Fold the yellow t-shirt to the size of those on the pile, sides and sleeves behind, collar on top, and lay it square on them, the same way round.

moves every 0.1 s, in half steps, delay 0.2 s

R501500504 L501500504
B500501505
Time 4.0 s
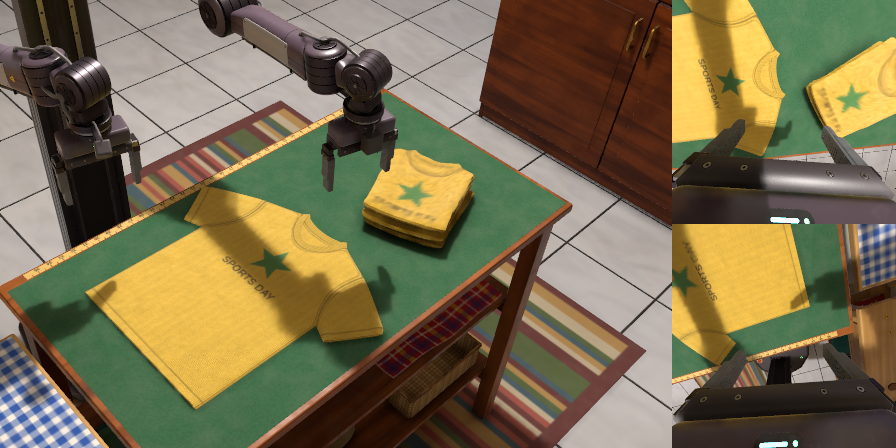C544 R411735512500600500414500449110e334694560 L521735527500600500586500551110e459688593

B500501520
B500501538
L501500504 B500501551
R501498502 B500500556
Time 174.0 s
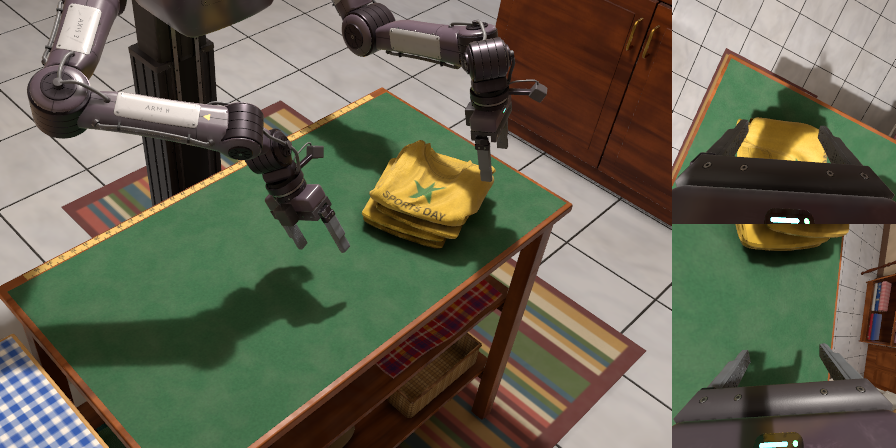C544 R508763510548586482569450447100e402689517 L589740546523597490458500409100e530714623

L508536499501500504500
L503538501
L503534501
L499522504498500501500
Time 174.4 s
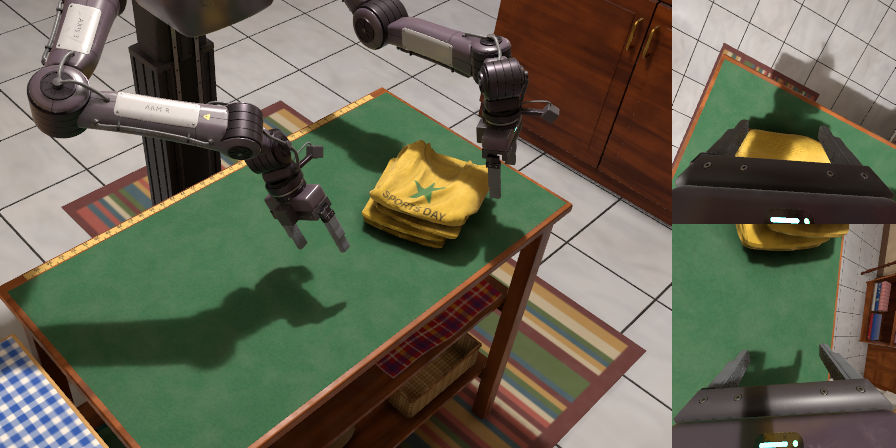C544 R508763510548586482569450447100e402689517 L593748544519598492459501409100e535709623

L497508505
hold
hold
hold
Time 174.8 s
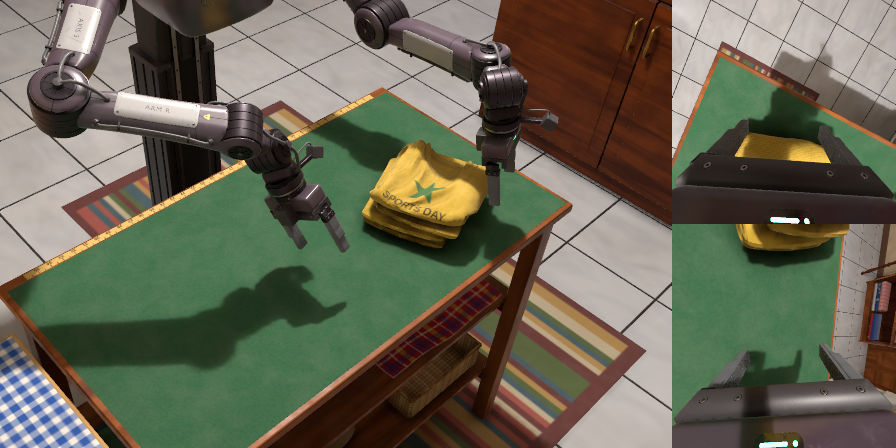C544 R508763510548586482569450447100e402689517 L594752544519598491459500409100e536709623

hold
L495500504
hold
L495500504
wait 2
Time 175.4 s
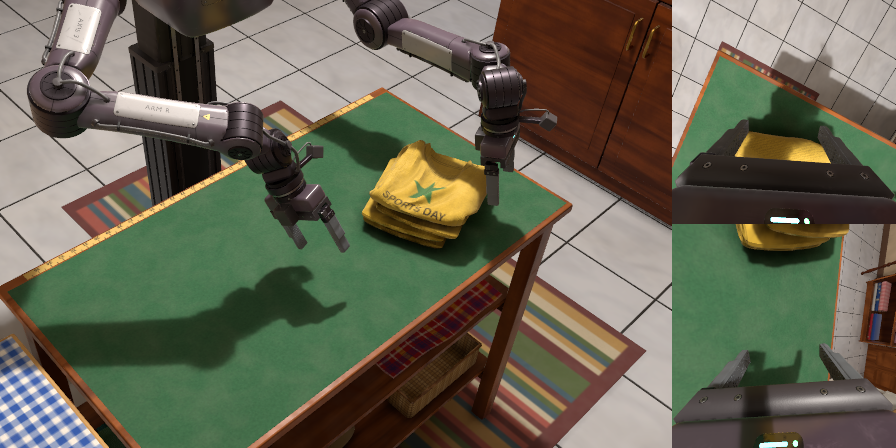C544 R508763510548586482569450447100e402689517 L593752544519598491459500409100e536709624

hold
R504490505500498500500 L499506504501500502500
R505480509499494498500 L501512504501500504500
R508474510497492499500 L501514504502500506500
R508472510498492501500 L501516502502500506500
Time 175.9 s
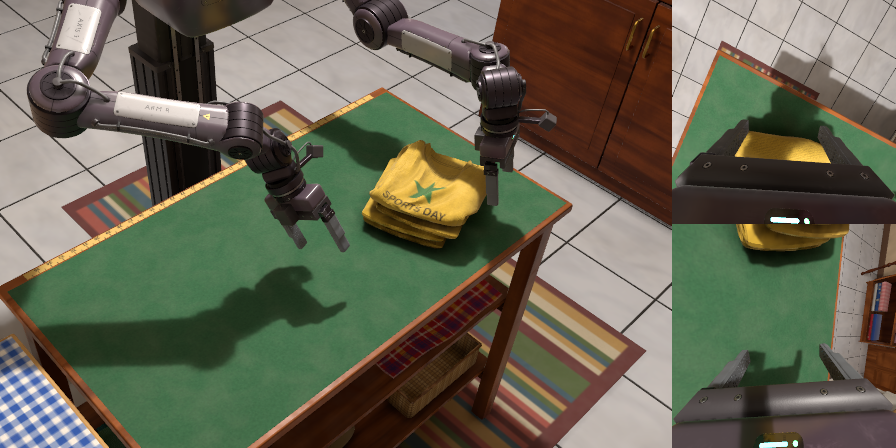C544 R508762510548586482569450447100e402689517 L593752544519598492459500409100e536709623

R511468513500492500500 L501518502502500506500
R511468515499490498500 L499520504502500506500
R514466516497490499500 L499522504503500508500
R514466516497490499500 L499524503503500508500
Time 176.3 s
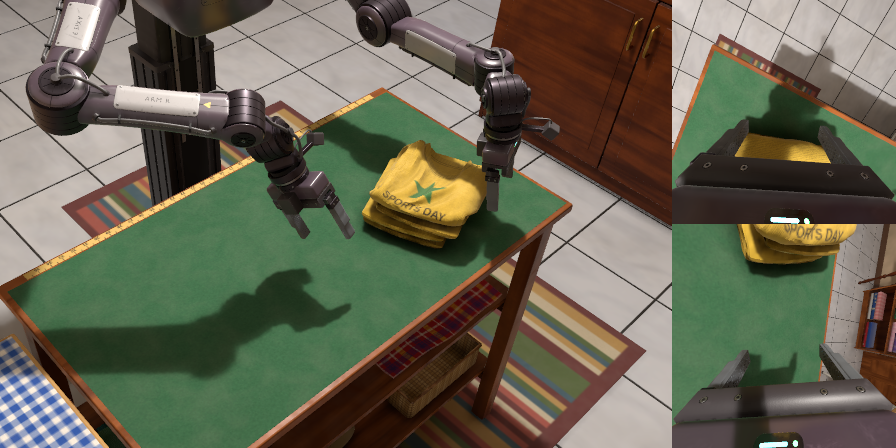C544 R510756512550585485572449452100e403687517 L593756544514599494459500409100e537706622

R519468519499488498500 L499522503502500506500
R520468521499488498500 L496524506502500506500
R520470521497488499500 L496522506502500506500
R522474522498488501500 L496522506501500504500
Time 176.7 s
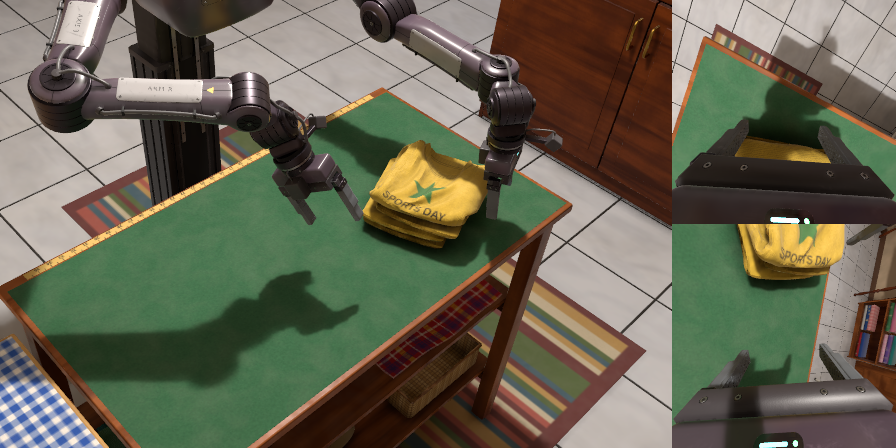C544 R513748515552584488575448459100e404685516 L594761544509599496459500409100e539703620

R522478522500494500500 L495522504501500504500
R525478523 L496520506501502504500
R525480523 L496518506501500504500
R527482525 L494516508
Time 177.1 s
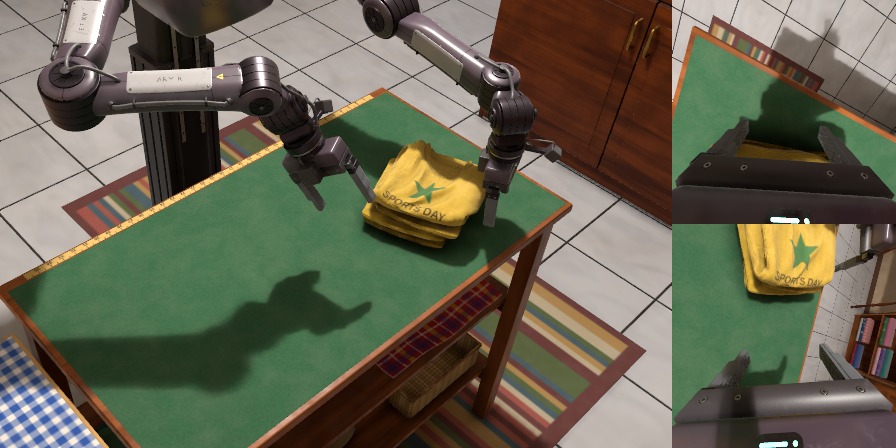C544 R518742519554584491577447465100e409683515 L593766544506600498459500409100e540699619

R528482527 L494514508501500502500
R528484527 L494512508
R527488525 L490508508501500502500
R527490525 L486506509
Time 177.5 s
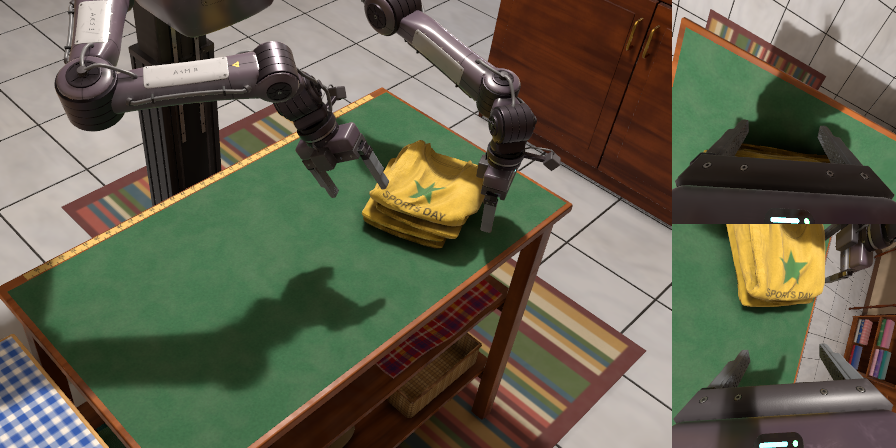C544 R524738524554584491577447465100e416683515 L593770545504600499459500409100e540697617

R527490525 L484502509
R525492523 L483500512
R521496520 L485500511498500501500
R518498517 L484500509
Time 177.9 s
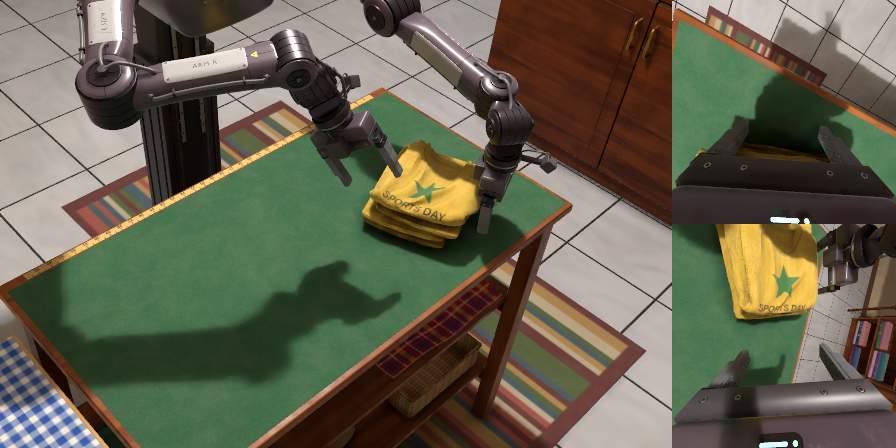C544 R530735528554584491577447465100e424683516 L591771545503600499459501409100e539699618

R510498511 L484500509
L484500508
L484502509
L484500509
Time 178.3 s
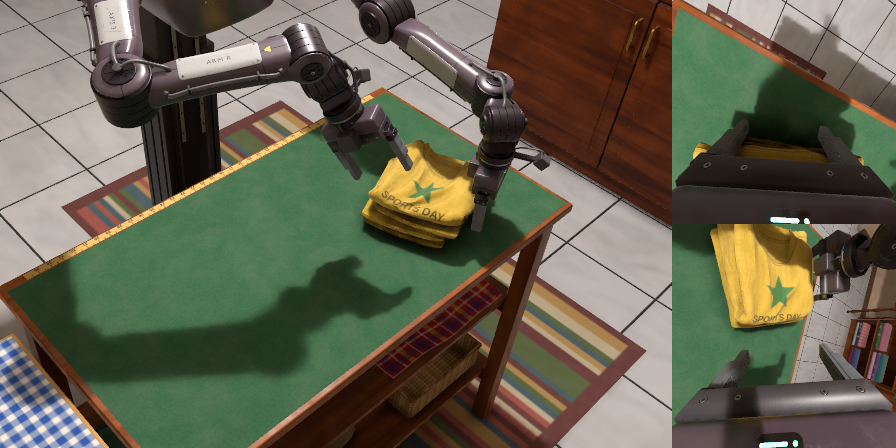C544 R534734531554584491577447465100e428682517 L588771547503600499459500409100e538704621

L485500511500500500500
L486500509
hold
hold
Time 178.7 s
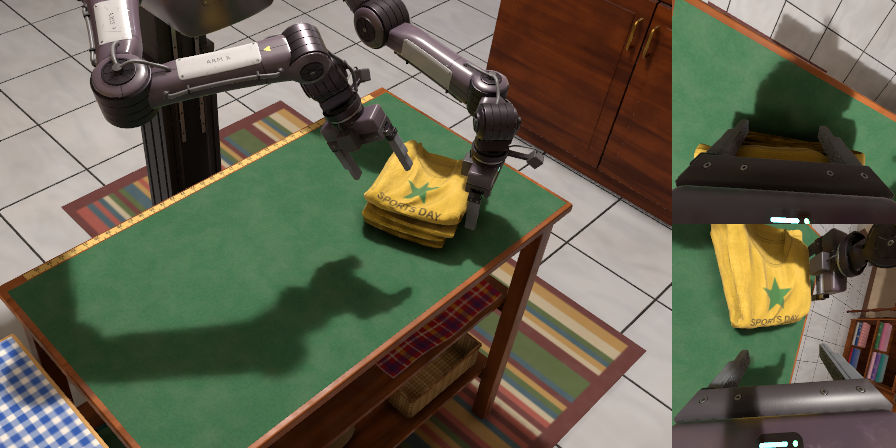C544 R533734531554584491577447465100e428682517 L585771548503600499459500409100e535709622

R501502504
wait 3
R499500504
R498498507
hold
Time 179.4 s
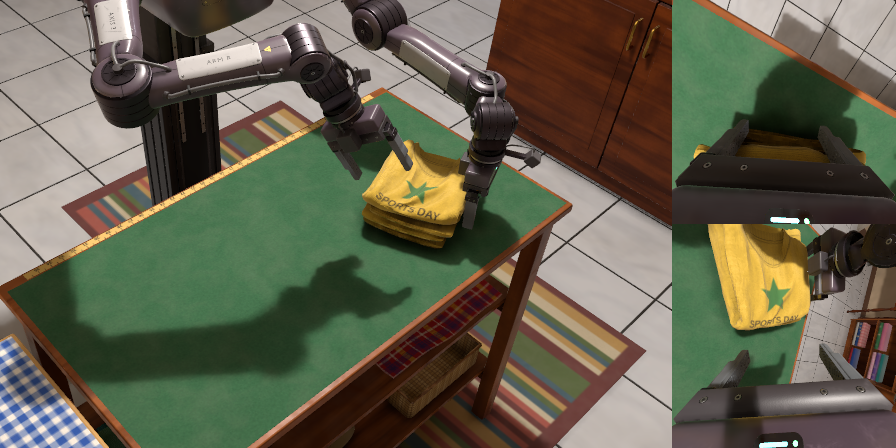C544 R534734531554584491577447465100e428682517 L585771548503600499459500409100e535709623

hold
L497500505
L493500504
L489500506
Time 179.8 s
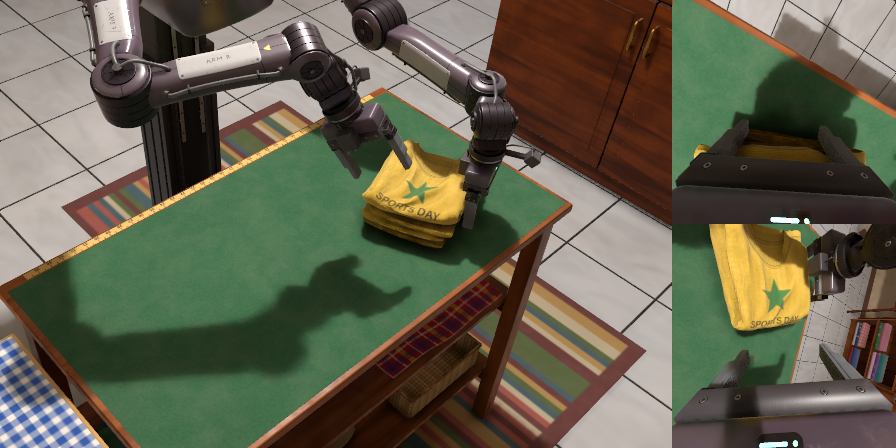C544 R533734532554584491577447465100e428682517 L585771548503600499459500409100e535709623

L485498507
L486498509
L488498508
L490498508
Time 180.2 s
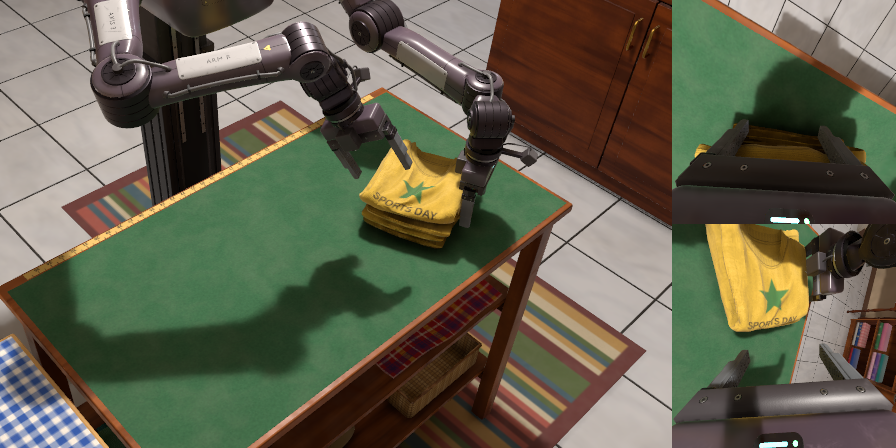C544 R533734532554584491577447465100e428682517 L583771549503600499459500409100e533711623

L491498505
L493500504
hold
L496502506
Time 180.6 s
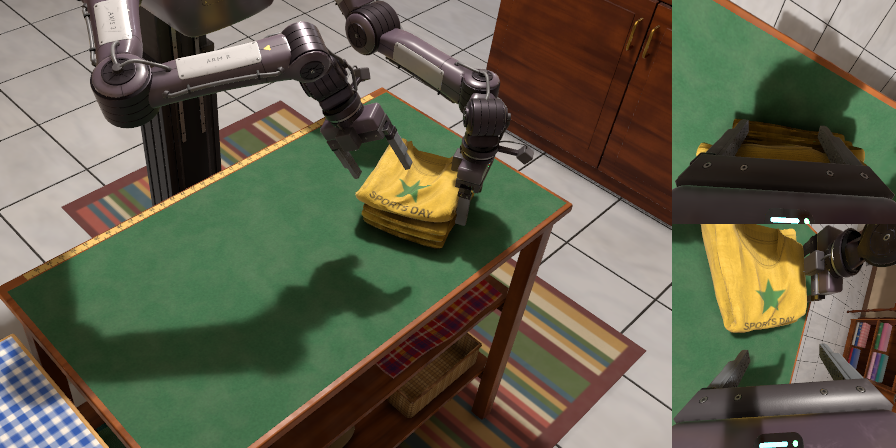C544 R533734532554584491577447465100e428682517 L581770550503600499459500409100e532713624

hold
hold
L499500503
hold
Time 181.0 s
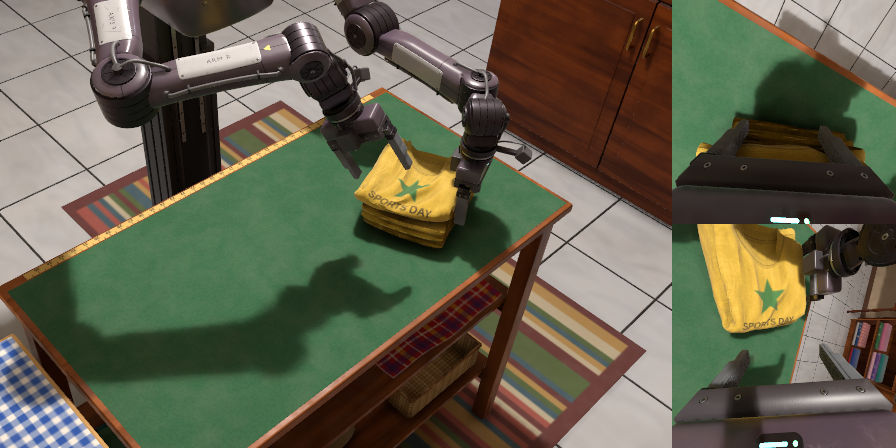C544 R533734532554584491577447465100e428682517 L580770550503600499459500409100e531714624

hold
R494500515499500498497
R487500525499500496500
R483502531496500495500e463502491
R482504535496500493489
R483504537497498492500
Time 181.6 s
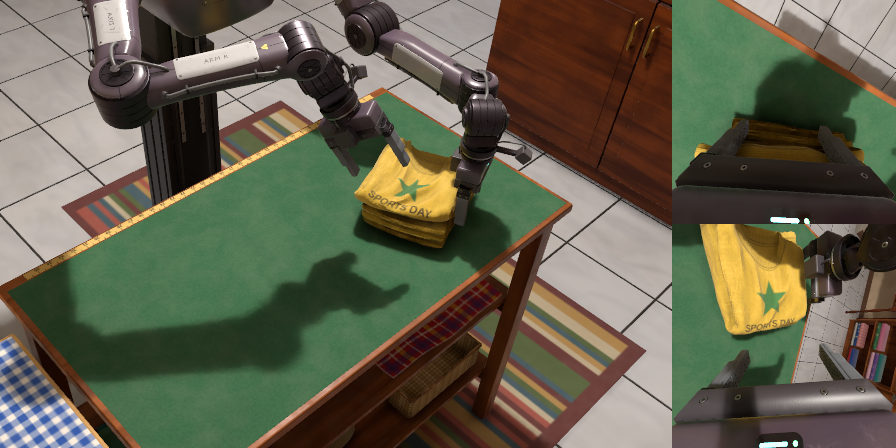C544 R532734534555583491576445465099e427683517 L581770550503600499459500409100e531714624

R482506540497500492495
R482506540495500491500
R480508542495500491494
R480510542497500491500
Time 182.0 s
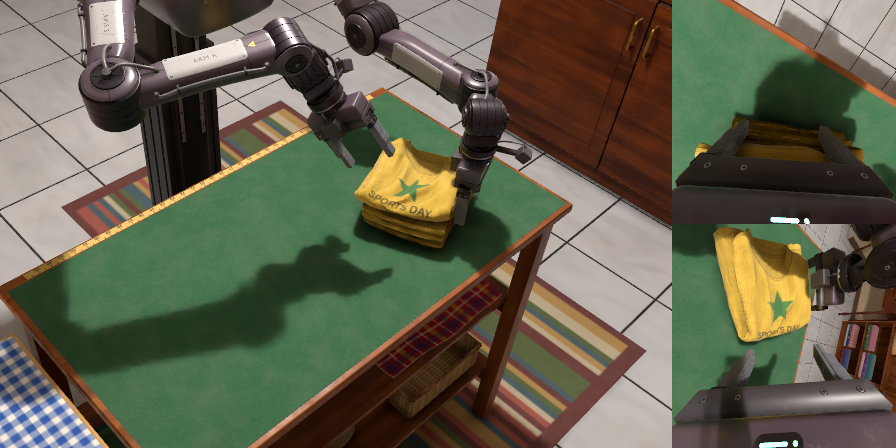C544 R528735542560579489573440467083e423685516 L580770550503600499459500409100e531714624

R480512542497500491494
R482512542495500491500
R484514541495500491493
R486514540494500489500
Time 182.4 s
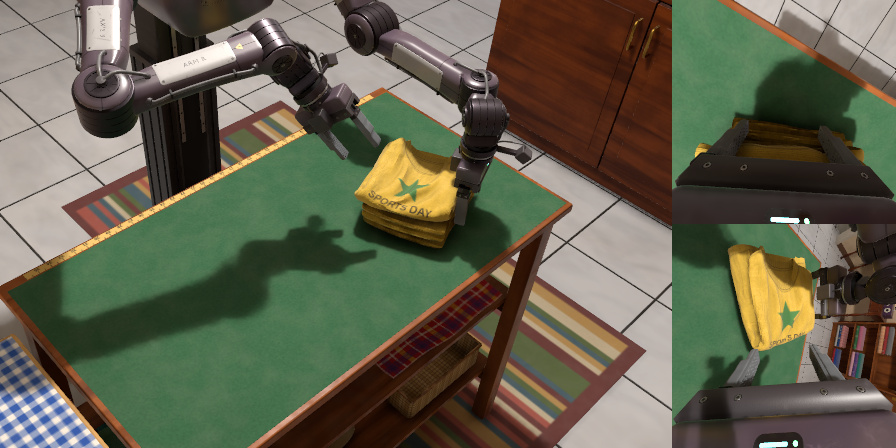C544 R524737550566574486568434469071e419688517 L580770550503600499459500409100e531714624

R488514540494498489494
R492516540496498489500
R498518539496500487494
R502520539496500487500e481486494
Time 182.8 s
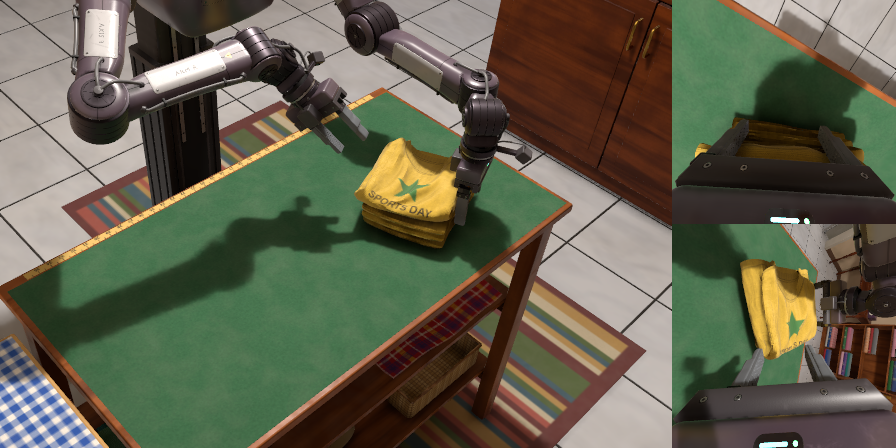C544 R520740558571568483563427473058e416693518 L581770550503600499459500409100e531714624

R507520540496500487500e504480492
R513520540494500487500
R516524537494500487500
R518526534496502487500
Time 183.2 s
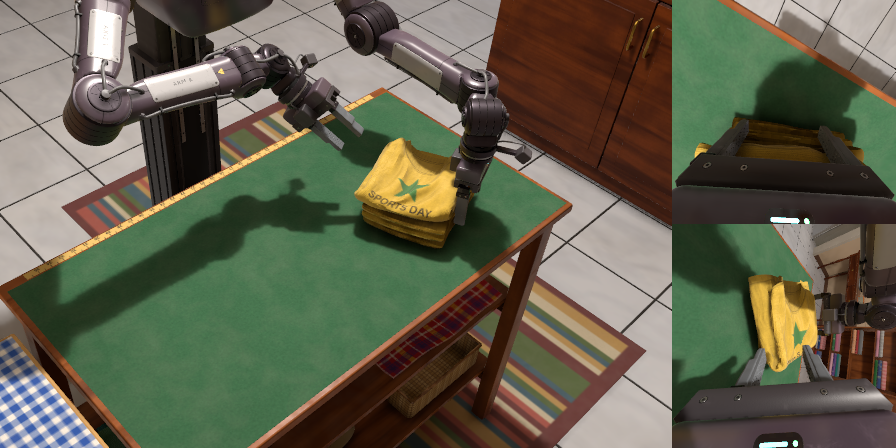C544 R521744567577561481556421475052e416694519 L580770550503600499459500409100e531714624

R517524532496502489497
R516524530496500489497
R516522528497500491497
R515520525496500493500
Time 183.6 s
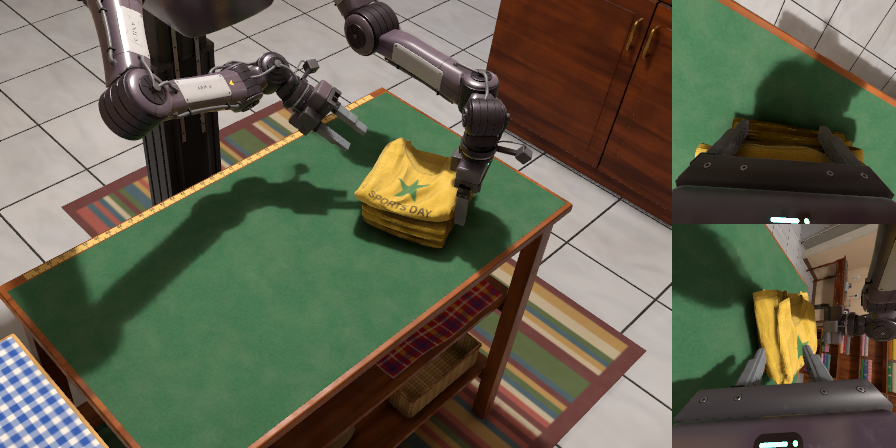C544 R524750574582553478549416478052e432691521 L581770550503600499459500409100e531714624

R513518521496500493500e522510516
R509510514
hold
R499502504
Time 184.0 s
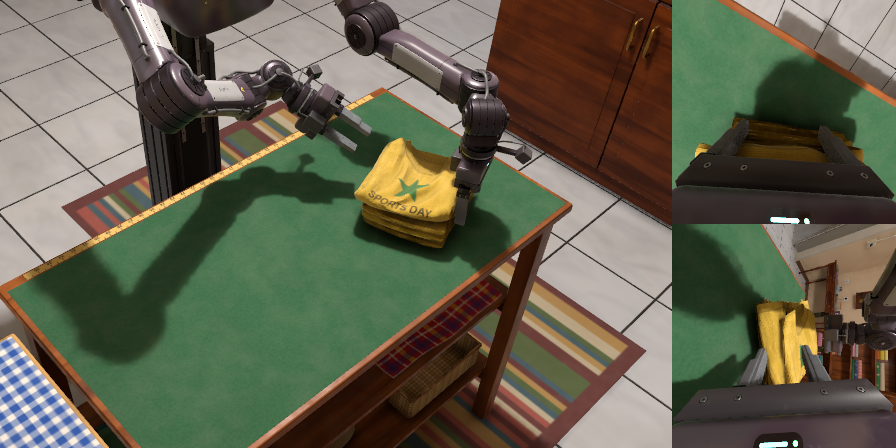C544 R527754579585547477544412481049e445692526 L581770550503600499459500409100e531714624

hold
R501502504
R505504503
R508508499502500499500
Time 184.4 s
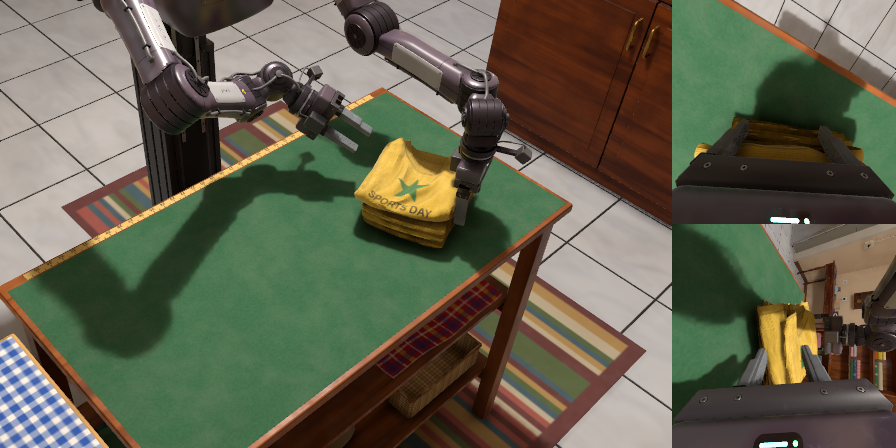C544 R527754579585547477543412482049e445693527 L580770550503600499459500409100e531714624

R508510499
R508508499
R508508499
R508508499
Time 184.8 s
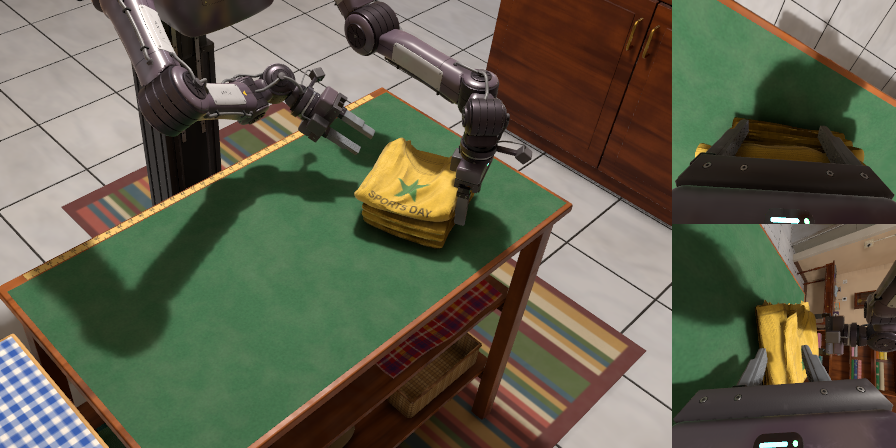C544 R529755579586547477543412481049e444694527 L580770550503600499459500409100e531714624

R510506499
R510504499
R510506499
R508506499
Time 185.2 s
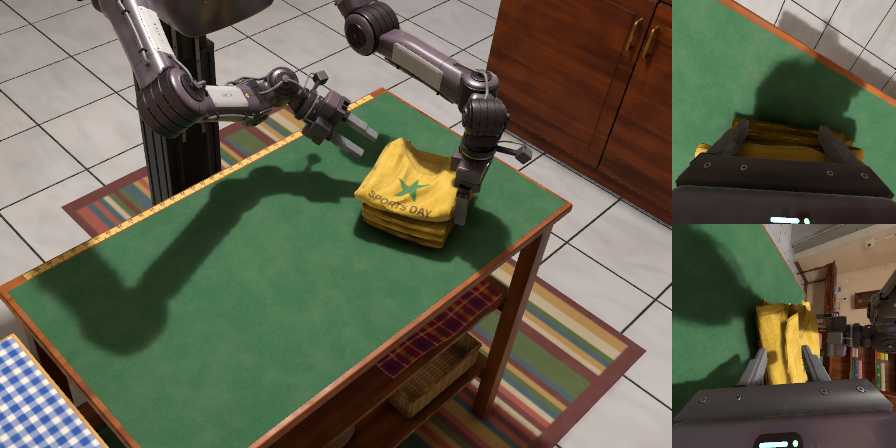C544 R531757578586547477543412481049e443695527 L581770550503600499459500409100e531714624

R508506499
R510506499
R510504499
R510504499
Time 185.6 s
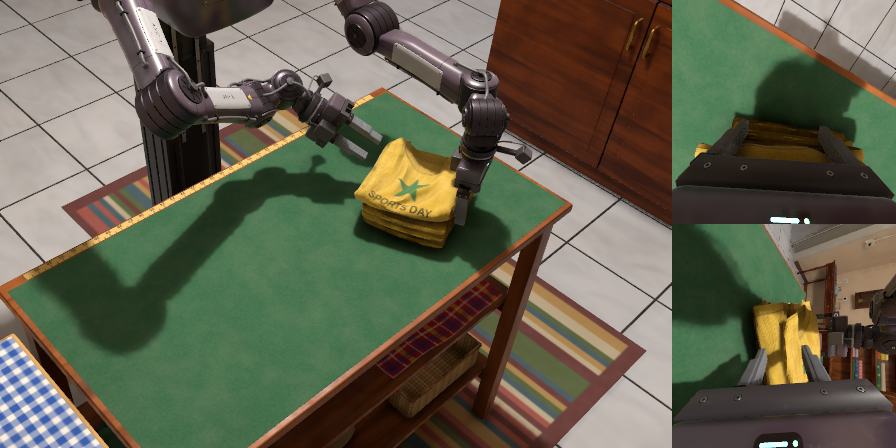C544 R533758577586547477543412481049e443696527 L580770550503600499459500409100e531714624

R510502499
R510502499
R510504499
R510504499
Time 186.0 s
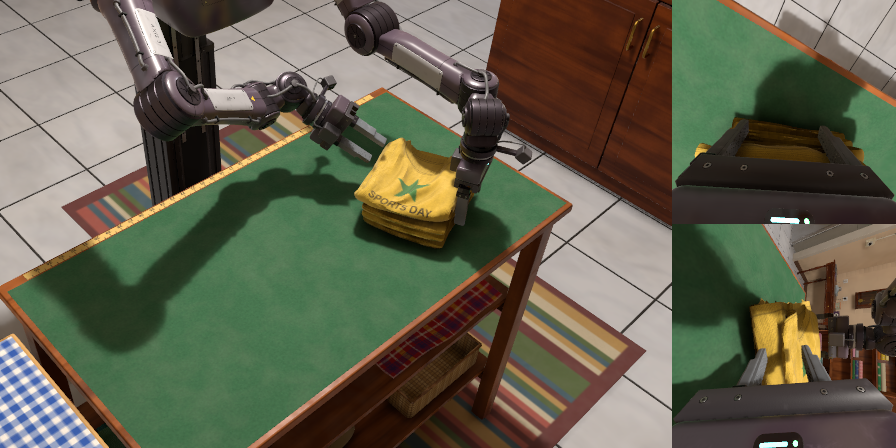C544 R535758576585547477543412481049e442697527 L580770550503600499459500409100e531714624

R512502498
R512502498500502500500
R510502499
R510500499
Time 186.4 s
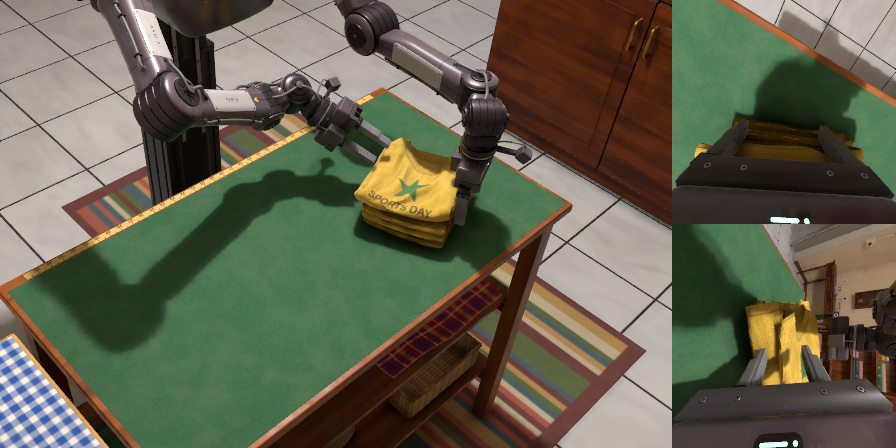C544 R538758575586547477543412481049e442697527 L580770550503600499459500409100e531714624

R510500499
R510502499
R510502499
R510502499
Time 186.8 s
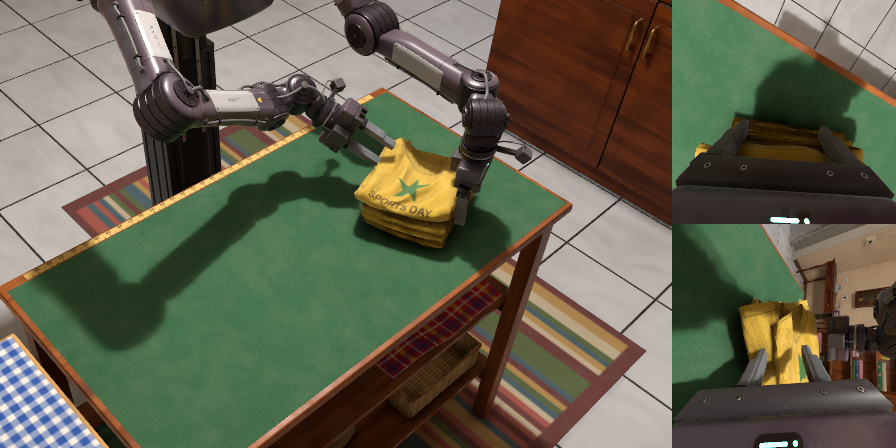C544 R540758574585547477543412480049e442698528 L580770550503600499459500409100e531714624

R512502498
R514500497
R515500495
R516500492
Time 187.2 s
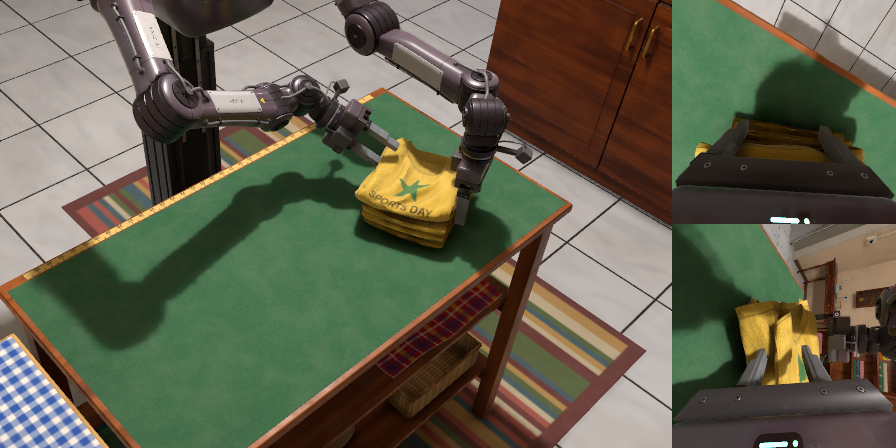C544 R541759573585547477543412480049e441699528 L581770550503600499459500409100e531714624

R499500503499500498500 L499500504500500500500
L497502505
hold
hold
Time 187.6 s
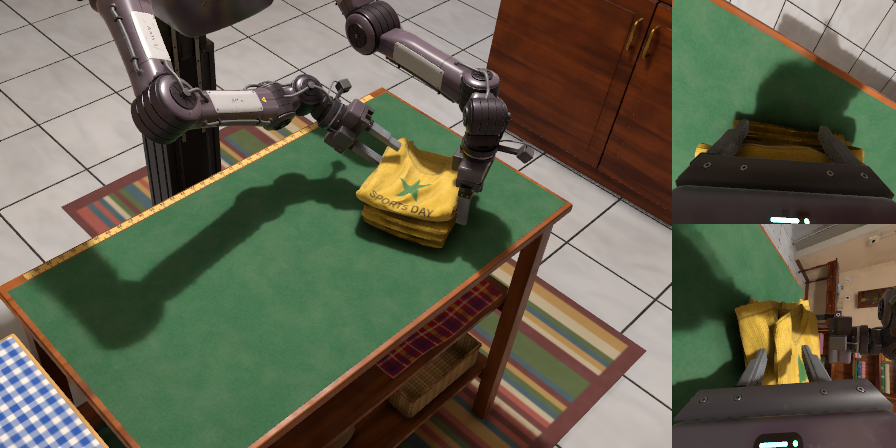C544 R542758573585548477544413480049e441699528 L581770550504600499459500409100e532714624

hold
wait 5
R502500499499500498500
R501496497497500497500
R503494497
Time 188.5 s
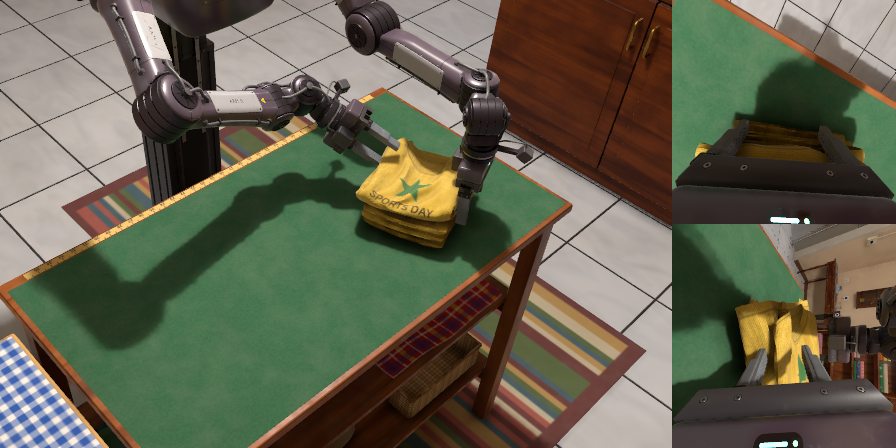C544 R542758573585547477543412480049e441699528 L581770550504600499459500409100e532714624

R506496498
R508498499
R510498499
R511500496
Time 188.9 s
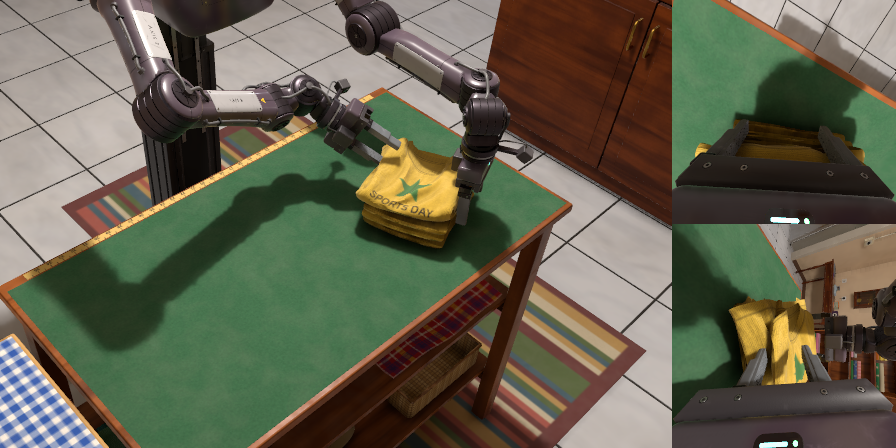C544 R542757572586546477542411481049e441698528 L581770550504600499459500409100e532714624

R513502496
R501500502 L499500504500500500500
R499502503
hold
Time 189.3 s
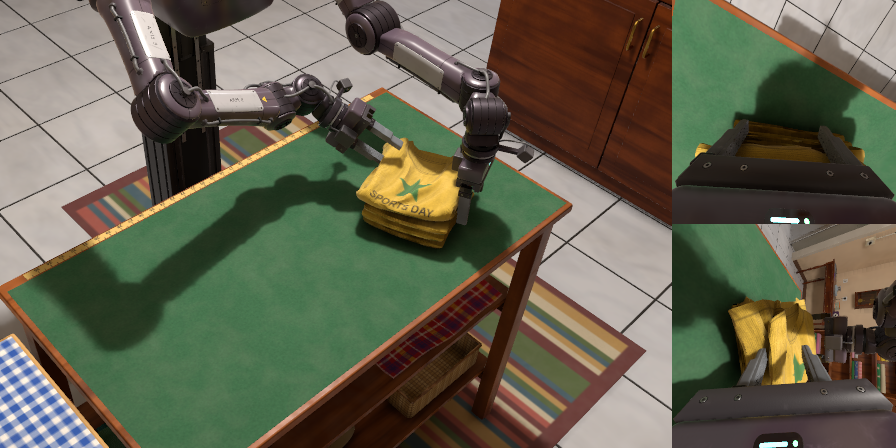C544 R543757572585547477543412481050e441698528 L582770550504600498459500409100e532713624

hold
hold
hold
R497500503 L496502501
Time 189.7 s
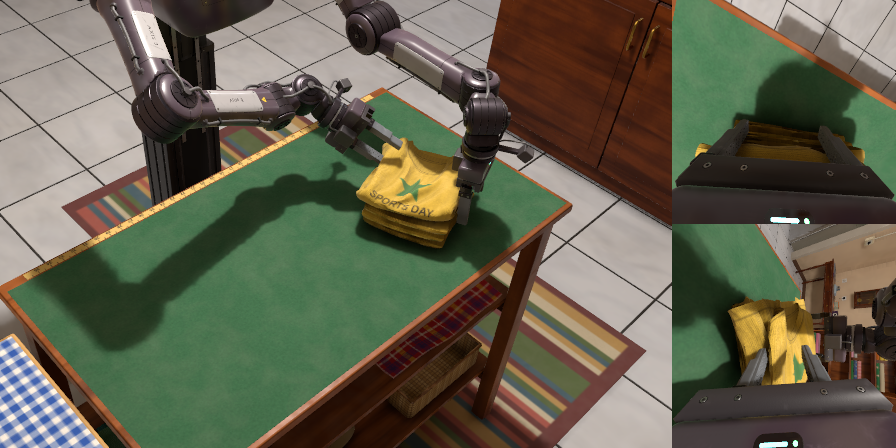C544 R543757572586546477542411481049e441698528 L582770550504600499459501409100e532714624

R494498506500500500500 L494504502499500503500
R490498508
R488496508
R486498509 L495502504
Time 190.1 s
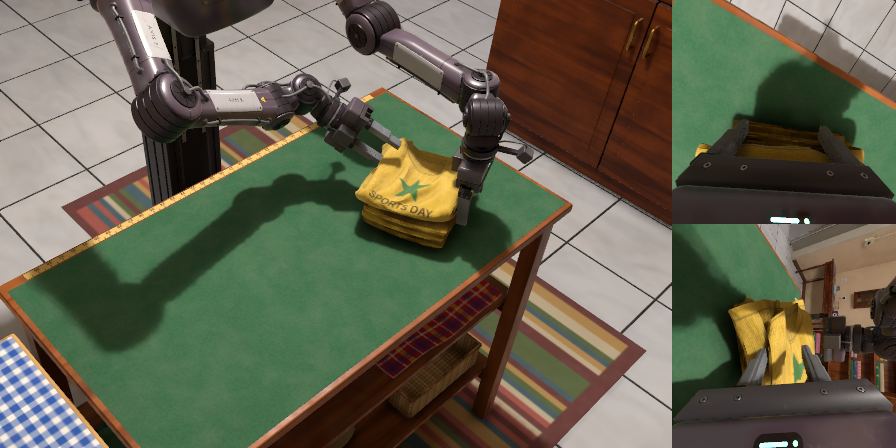C544 R542756572586546477543411481049e441698527 L581770550504600498459500409100e532714624

R489500510 L493502504
R492502507 L494502506
R496500506 L494502506
hold
